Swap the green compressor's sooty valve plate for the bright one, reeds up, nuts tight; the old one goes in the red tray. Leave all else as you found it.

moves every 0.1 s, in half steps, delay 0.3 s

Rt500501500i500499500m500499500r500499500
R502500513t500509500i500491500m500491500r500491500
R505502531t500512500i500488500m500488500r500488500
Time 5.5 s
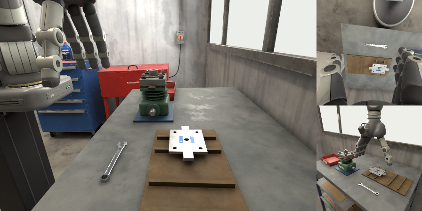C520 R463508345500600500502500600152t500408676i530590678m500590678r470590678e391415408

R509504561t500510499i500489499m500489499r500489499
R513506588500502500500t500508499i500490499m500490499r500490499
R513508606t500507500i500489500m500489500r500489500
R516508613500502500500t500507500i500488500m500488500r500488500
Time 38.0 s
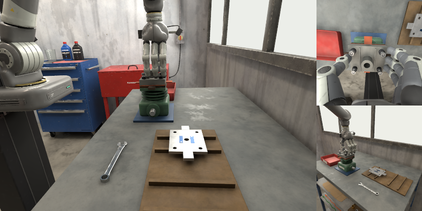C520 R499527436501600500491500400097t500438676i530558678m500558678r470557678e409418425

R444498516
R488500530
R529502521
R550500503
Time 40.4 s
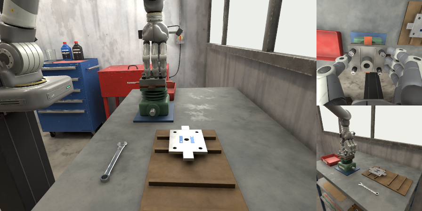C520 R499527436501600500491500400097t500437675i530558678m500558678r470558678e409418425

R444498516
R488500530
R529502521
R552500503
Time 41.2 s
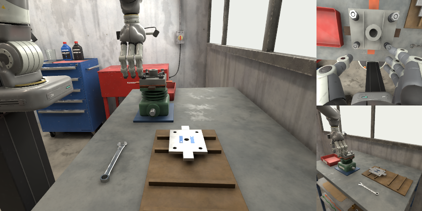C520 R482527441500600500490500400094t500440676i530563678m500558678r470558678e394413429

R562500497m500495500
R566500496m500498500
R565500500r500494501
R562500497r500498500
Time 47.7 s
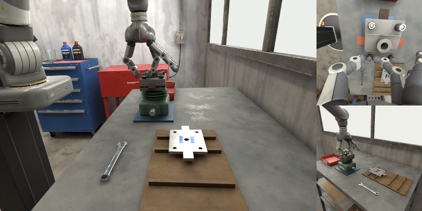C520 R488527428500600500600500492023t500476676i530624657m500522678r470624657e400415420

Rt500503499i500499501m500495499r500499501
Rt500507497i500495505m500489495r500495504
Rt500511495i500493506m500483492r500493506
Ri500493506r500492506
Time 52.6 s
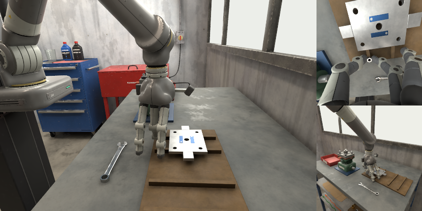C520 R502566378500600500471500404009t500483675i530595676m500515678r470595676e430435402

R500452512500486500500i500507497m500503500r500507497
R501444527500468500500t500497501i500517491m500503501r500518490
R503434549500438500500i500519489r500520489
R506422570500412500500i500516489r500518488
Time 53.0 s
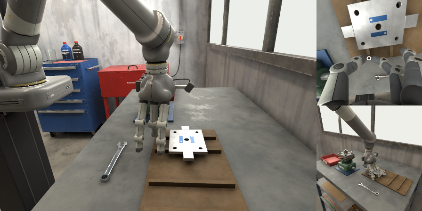C520 R502563378500600500472500404016t500479675i530595676m500518677r470595676e428433403

R505416582500400500500i500513490m500501500r500512490
R505418584500398502500t500499500i500510492m500501500r500505496e463476516
R505420582500396502500r500503497
R506424580502394502500r500505496
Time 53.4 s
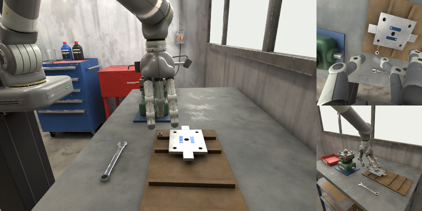C520 R503548389501600500517500402021t500477676i530614665m500521678r470617664e420427407

R505430584502394502500i500501499r500505496
R505440584502398502500r500505496
R506460580502402500500r500504496
R505486572502410500500
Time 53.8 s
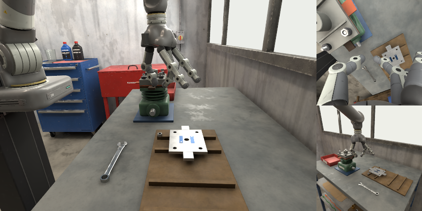C520 R504529407501600499584499445022t500476676i530624657m500522678r470618663e413422412

R504512543500444500500r500503497
R501528514500480500500
R500532500
R500526498
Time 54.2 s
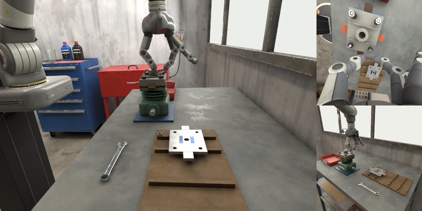C520 R505520425500600500598500518022t500476676i530625657m500522678r470621660e411420415

R500514500r500504496
R500504500
hold
Rr500503497
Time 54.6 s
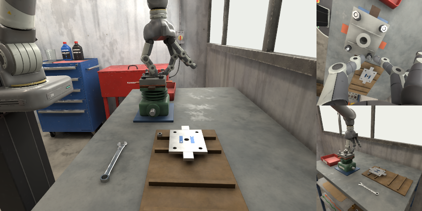C520 R505526427500600500596500527022t500476676i530625657m500522678r470622659e414422414

Rt500504500m500496500
Rt500505500m500495500r500503497
Rt500505500m500495500
Rt500505500m500495500
Rt500502499i500499500m500497499r500503497
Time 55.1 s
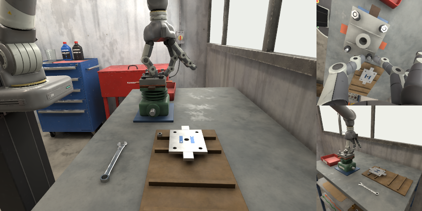C520 R505527427500600500597500526019t500478676i530625657m500520678r470621660e414422414

Rt500505498i500496503m500491497r500501499
Rt500509496i500493506m500485493r500497502
Rt500511496i500492506m500483493r500494505
R500500500500498500500i500492506r500494505
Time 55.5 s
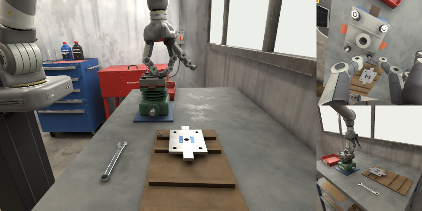C520 R505527427500600500597500526011t500482676i530623658m500516678r470620661e414422414

R500498500500490500500i500492506r500495503
R500496500500480500500i500492505r500496503
R500496500500470500500i500492505r500496503
R500498500500462500500i500492505r500495503
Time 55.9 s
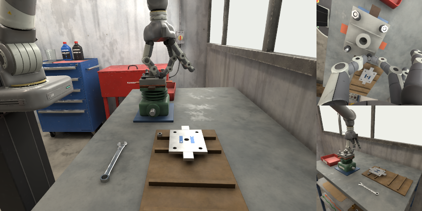C520 R505527427500600500596500528008t500483675i530614665m500514677r470612667e414422414

R500498500500458500500i500492505r500498501e503504484
R500496500500460502500i500492504
R500494498500476500500i500492504r500497501
R500492500
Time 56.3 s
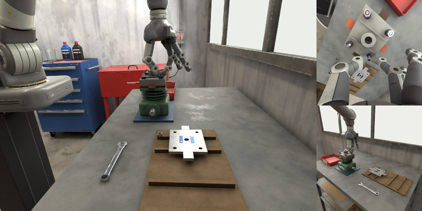C520 R505526427500600500586500551008t500483675i530605671m500514677r470606671e414422413

R498488502500500500500i500496502r500495503
R498484498500502500500r500494503
R500480488500512500500
R501480472500528502500
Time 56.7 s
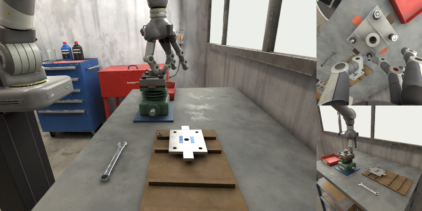C520 R505525427500600500577500564008t500483675i530596676m500514677r470603672e414422411

R500500441500560502500r500497501
R500526413500588500500
R500548400500598500500r500497501
R500560400500598500500
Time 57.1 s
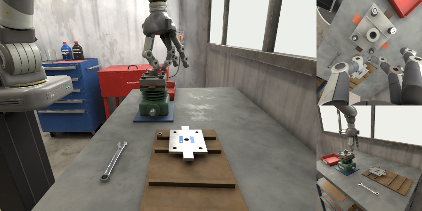C520 R505521422500600500587500550008t500483675i530595676m500514677r470598675e412421411

R499566402500598500500
R499566402498600498500
R499564402498600498500e526524468
R499564402500598500500
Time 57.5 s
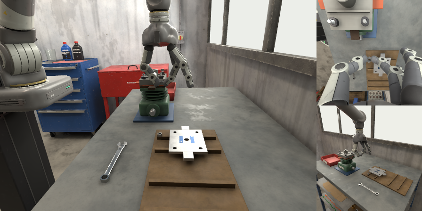C520 R505532401499600501597501477008t500483675i530595676m500514677r470595676e415423408

R500566400500598500500
R501566405498596500500
R501560415498586498500
R500556431498572498500
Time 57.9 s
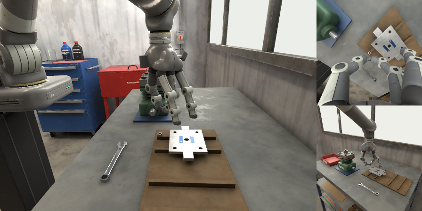C520 R505547378499600501553501415008t500483675i530595676m500514677r470594676e421429401

R497546459498544500500
R501534486498516500500
R500526500
R500522502
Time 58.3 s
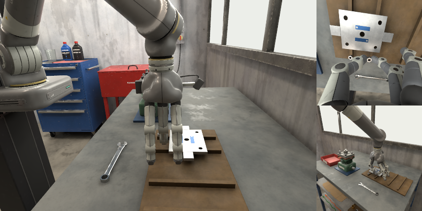C520 R505561361500600501495501400008t500483675i530595676m500514677r470594676e429437395

R500512500
hold
hold
Rt500507497m500488495
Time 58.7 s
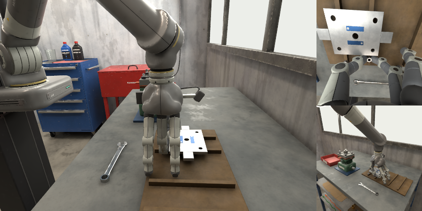C520 R505566360500600500491500400008t500483675i530595676m500514677r470594676e432440394

R500500502500498500500t500502499m500496499
Rt500499500m500501500
R500496500t500498500m500502500
R500482500500502500500t500497500m500503500
R500466502500500500500t500496500m500504500
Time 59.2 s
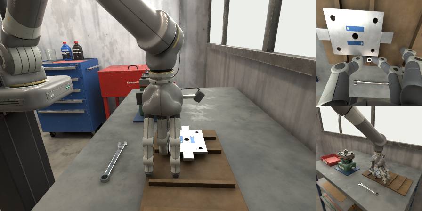C520 R505566360500600500492500400008t500483675i530595676m500514678r470594676e432440394

R501452518500490500500t500496500i500515492m500505500r500514493
R501446539500480500500i500517491r500520489
R502440567500466500500t500498500i500516490r500522486e469464527
R502434590500452500500i500516489r500516489e464462532
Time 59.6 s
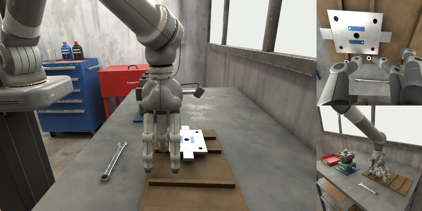C520 R505562360500600500492500400015t500480675i530595676m500518678r470594676e430439395

R502430600500446500500t500499500i500513490r500511492
R502430604500446502500i500509493r500506495
R502430602502446502500i500503497
R502432600502446502500i500504496r500502498
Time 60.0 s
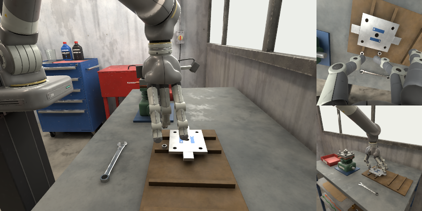C520 R506549374501600500518500402022t500477675i530615665m500522678r470618662e424431401

R502432600502448500500i500503497r500503497
R504432604502446500500i500504496
R503444608500442502500
R504458614500440502500r500504496
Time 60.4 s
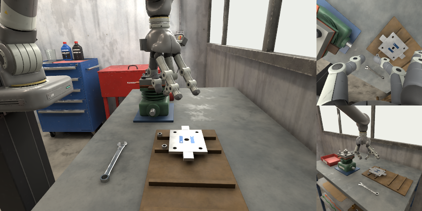C520 R506533397500600500557499418022t500476675i530622660m500522678r470622659e416424410

R503478618502438502500
R503492618502438500500e512504514
R504500611500442500500e516506511
R503504596500450500500
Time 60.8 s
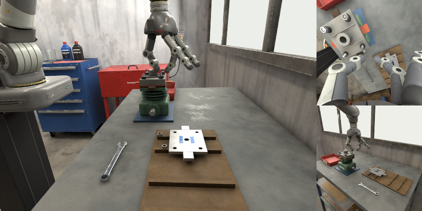C520 R506521422500600500587499451022t500476675i530622660m500522678r470622659e412420418

R502518559502470500500
R500530520502488500500
R500534502
R500528500
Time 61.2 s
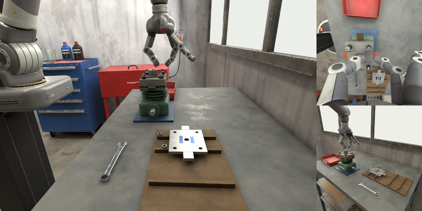C520 R507520446500600499600500494022t500476675i530622660m500522678r470622659e416422421

R498516500
hold
hold
hold
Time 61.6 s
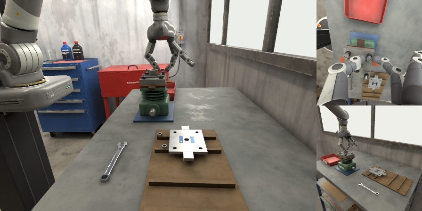C520 R507527449500600500600500499022t500476675i530622660m500522678r470622659e419423421

Rt500503500i500503497m500496500r500503497
Rt500504500
Rm500496500
Rt500504500m500495500r500503497
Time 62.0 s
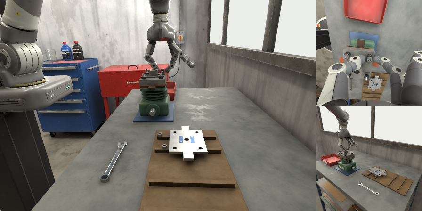C520 R507527449500600500600500499022t500476675i530622660m500522678r470622659e419423421

Rt500504500
Rm500497500
Rt500501499i500503497m500496498r500503497
Rt500505498i500500499m500489496r500500499
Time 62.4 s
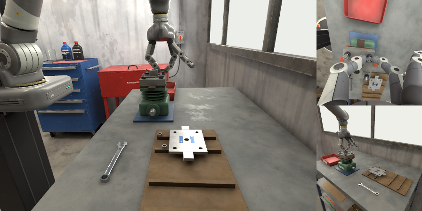C520 R507527449500600500600500499012t500481675i530621660m500516678r470621660e419423421

Rt500509496i500496503m500484492r500496503
Ri500494505m500484493r500494505
R500500500500498500500t500510496i500495504r500495504
R500496500500490500500i500496503r500496502
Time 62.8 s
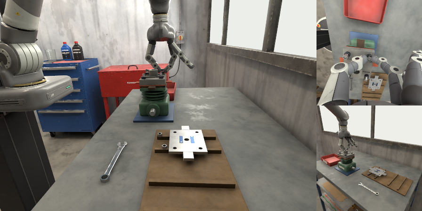C520 R507527449500600500600500499009t500482675i530618663m500514678r470618663e419423421

R500494500500480500500r500497502
R500496500500470500500i500497502r500497502
R500498500500464500500r500494504
R500498500500460500500r500496503
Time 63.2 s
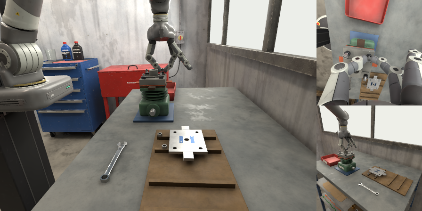C520 R507527449500600500600500504008t500483675i530611668m500514677r470610669e419423421

R500498500500460500500
R500496500500474500500i500498501r500500499
R500492500r500502498
R500486500i500498501r500501499
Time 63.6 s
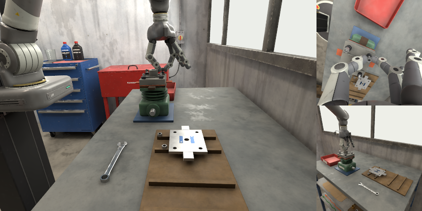C520 R507526449500600500595500533008t500483675i530608670m500514677r470606672e419423420

R498482498i500497502r500495503
R497476491500506500500
R498470477500516500500
R496480442500538500500
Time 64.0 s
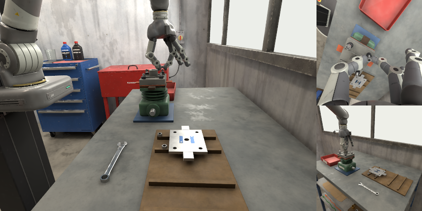C520 R507524449500600500592500540008t500483675i530606671m500514677r470606671e418423419

R494494409500560500500
R493502391500572500500i500501499
R492506387500574502500
R491522391500572502500i500500499m500485494
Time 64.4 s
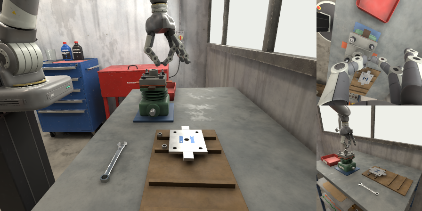C520 R506519440500600500598500519008t500483675i530604673m500514677r470600674e415421419

R492540395500570500500i500497501e501506472
R492554399500568500500i500496502
R493562403500564500500i500494503
R495566406498562500500
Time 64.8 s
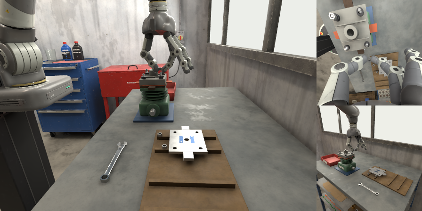C520 R505523415500600500593500463008t500483675i530603672m500514677r470600674e412420416

R492566407498562500500
R492564407498562498500i500497501
R493562405498564498500
R493562405498562500500
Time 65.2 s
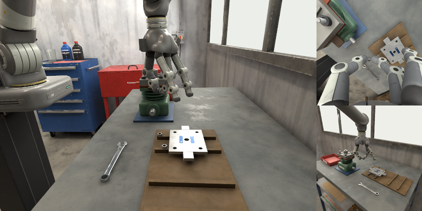C520 R503537393499600501563501423008t500483675i530598675m500514677r470600674e415424409

R494564408500560500500
R494562420498554500500
R493554436498544498500e520528467
R496542465498524498500
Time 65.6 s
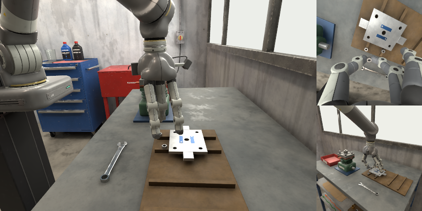C520 R502551372499600500519501402008t500483675i530595676m500514677r470600674e422429402

R498532487498508500500
R502526500
R502520502
R500510500
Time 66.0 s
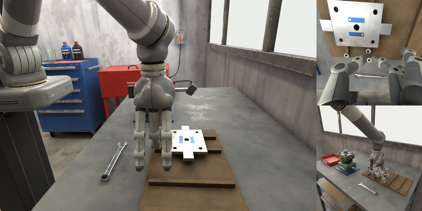C520 R501563360500600501492500400008t500483675i530595676m500514677r470600674e427436395

hold
hold
hold
Rt500507498m500488496
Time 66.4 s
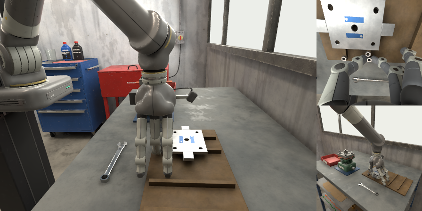C520 R501566360500600500492500400008t500483675i530595676m500514677r470600674e429438394

R500500500500498500500t500502499m500496499
Rt500499500m500501500
R500496500500502500500t500498500m500502500
R498482500t500497500m500503499
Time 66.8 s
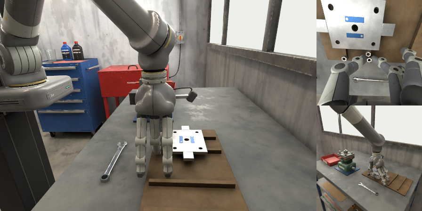C520 R501566360500600500492500400008t500483675i530595676m500514678r470600674e429438394

R499466504500498500500t500496500m500503500
R497452518500490500500t500497500i500502499m500503500r500502499
R495446540500478500500i500515492m500503500r500513492
R493440570500462500500t500498500i500520489m500503500r500514491
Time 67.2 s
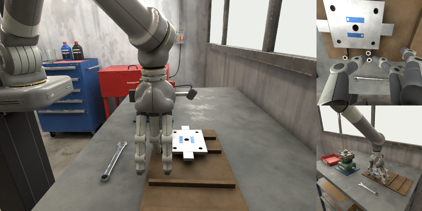C520 R501564361500600500492500400014t500480675i530595676m500517677r470600674e428437394

R489434594500450500500t500498501i500519488r500512492
R487430603500444500500i500515489r500510492
R487430605502444502500i500510492r500509493
R489432604502444502500t500499500r500505496
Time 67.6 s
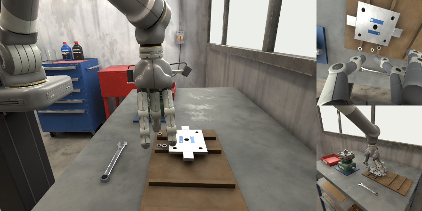C520 R499551372501600500514500401020t500478675i530611668m500521678r470612667e422430400

R489434604502444502500i500503497r500508493
R487432605502444502500r500505496
R487432603502444502500r500503497
R489442608502440502500i500501499
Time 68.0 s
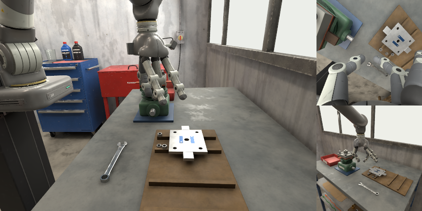C520 R497537392501600499550499414022t500476676i530623659m500521678r470620662e411421411

R488454614502438500500r500502498
R487474620500436500500r500504497e484494520
R487492620500436502500
R488502610502440502500r500502498
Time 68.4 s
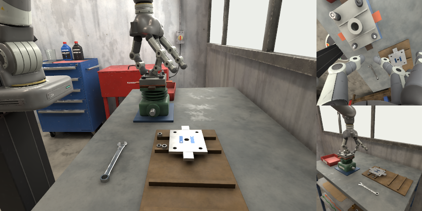C520 R494523416500600500583500444023t500476676i530624657m500521678r470622659e403416419

R490506598502446500500
R493518562502468500500
R496530524502488500500
R500534502
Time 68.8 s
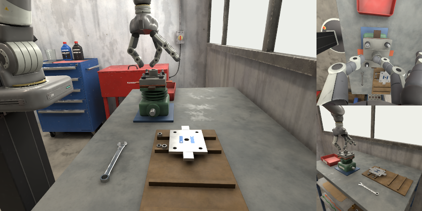C520 R491520445500600499600500496023t500476676i530624657m500521678r470625656e400415424

R500528498
R500516500
hold
hold
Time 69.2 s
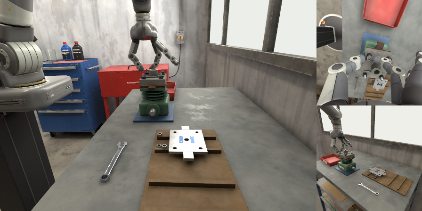C520 R490525450500600500600500506023t500476676i530624657m500521678r470625656e403416424

hold
Rt500505500m500496500
hold
Rm500496500
Rt500505500m500496500
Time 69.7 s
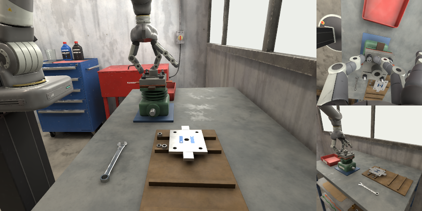C520 R490527450500600500600500506022t500476676i530624657m500521678r470625656e404416424

Rm500496500
Rt500503499i500499501m500496499r500498501
Rt500506498i500495504m500490496r500494505
Rt500510496i500493506m500484493r500493506
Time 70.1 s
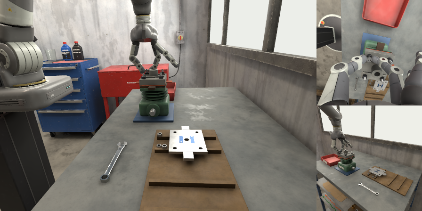C520 R490527450500600500600500506012t500481676i530624657m500516678r470625656e404416424

R500498500500494500500t500510496i500492506r500492506
R500496500500486500500t500511496i500492506m500484494r500492506
R500494500500476500500t500510496i500492506r500492506
R500496500500466500500i500492505r500492505
